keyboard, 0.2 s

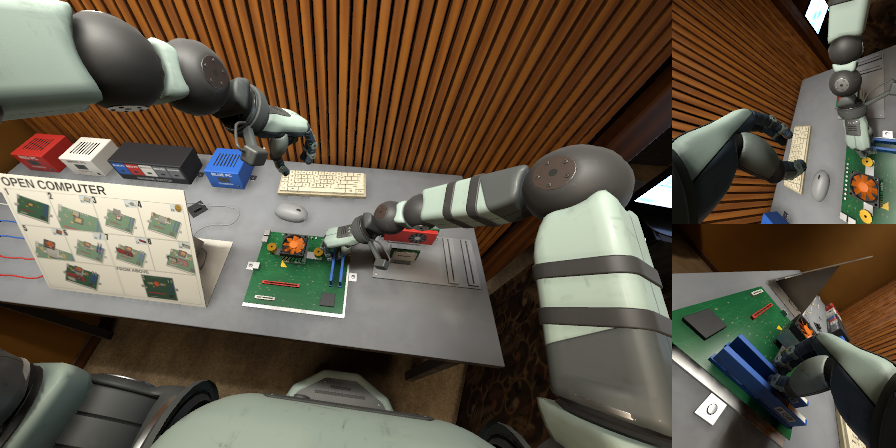R -5 597 323, -12 99 -2, -98 -12 14, 4, tips 13 30 104, 21 46 106, 5 47 105, -9 36 47. L -69 308 348, 1 100 4, -71 4 -70, 32, tips 13 -17 104, 20 -62 105, 5 -62 105, -8 -34 55. Base. Head 7 54. Camera 650, 0 81 58, 100 0 0

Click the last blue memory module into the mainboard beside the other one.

R> r11 x1 thumb 0 -2 0 index 0 1 -1 L> x1
